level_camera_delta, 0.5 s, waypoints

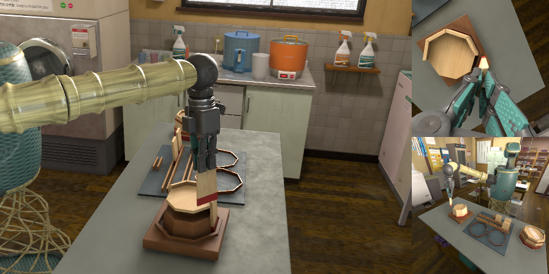R 16 460 878, 9 99 -7, 55 -11 -83, 8. Camera 724, 2 40 91, 100 -4 0

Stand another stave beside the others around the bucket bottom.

R501587496500502504492
